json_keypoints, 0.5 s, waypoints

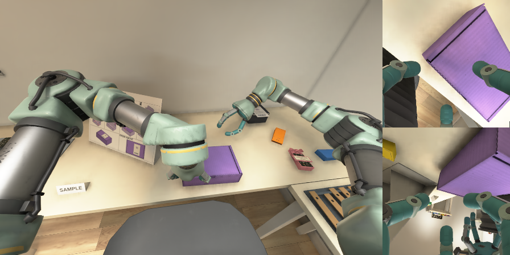R 519 -202 150, -18 75 -64, -97 -4 22, 49, tips 0 -32 147, 28 17 146, -28 17 146. L 344 -36 130, 35 -8 -93, 91 -20 36, 73, tips 0 45 146, 38 -22 146, -39 -22 146. Base. Head -7 40. Camera 110 -13 514, 76 -9 -65, -12 -99 0
{"right": {"points": [540.5, -291.7, 227.3, 553.0, -201.0, 142.4, 485.6, -203.6, 157.9], "thumb": [0.0, -32.3, 146.7], "index": [28.1, 16.5, 146.3], "middle": [-28.3, 16.7, 146.4]}, "left": {"points": [302.4, -27.3, 242.4, 386.9, -45.4, 147.0, 301.7, -27.2, 113.6], "thumb": [0.0, 45.0, 146.4], "index": [38.3, -22.1, 146.1], "middle": [-39.1, -22.1, 146.3]}, "base": [0.0, 0.0, 0.000], "head": [-0.122, 0.700]}

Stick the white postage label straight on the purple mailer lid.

{"right": {"points": [541.6, -311.5, 230.1, 554.5, -225.0, 143.4, 499.2, -229.1, 149.0], "thumb": [0.0, -28.3, 145.7], "index": [23.1, 13.5, 145.3], "middle": [-24.2, 14.0, 145.3]}, "left": {"points": [309.2, -12.6, 253.1, 381.4, -24.3, 151.6, 315.3, -15.4, 128.2], "thumb": [0.0, 32.5, 146.4], "index": [28.3, -16.1, 146.1], "middle": [-28.8, -16.0, 146.3]}}
